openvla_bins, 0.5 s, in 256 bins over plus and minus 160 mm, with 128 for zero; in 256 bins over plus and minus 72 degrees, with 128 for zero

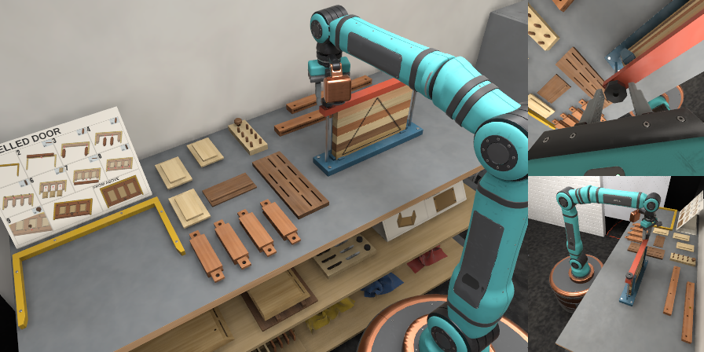R 189 -226 1224, 8 75 66, 99 -11 1, 44. Base. Camera 915, -8 -75 -66

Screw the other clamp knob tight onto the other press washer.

128 128 128 130 142 141 0 128 128 128
